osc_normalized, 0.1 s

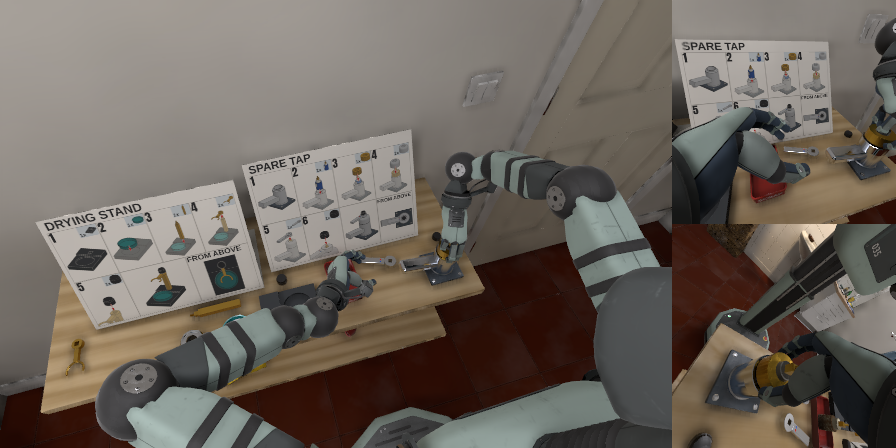R 492 -163 107, 2 2 -100, -93 37 -1, 49, tips 13 9 105, 20 70 105, 5 73 105, -8 34 56. L 464 69 164, 9 -76 -65, -99 -12 1, 49, tips 13 -8 104, 20 -70 105, 5 -70 105, -8 -34 55. Base. Camera 109 218 909, 55 -13 -83, -28 -96 -3

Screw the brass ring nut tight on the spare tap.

[0.000, 0.000, 0.000, -0.001, -0.004, 0.201, -0.10, 0.000, -0.008, 0.000, 0.000, -0.014, 0.000, 0.000, 0.000, 0.000, 0.000, 0.000, 0.000, 0.000, 0.002, 0.000, 0.000, 0.000, 0.000, -0.22, 0.000, 0.000, 0.000, 0.000, 0.000, 0.000, 0.000, 0.000, 0.000, 0.000, 0.000, 0.000, 0.000, 0.000, 0.000]
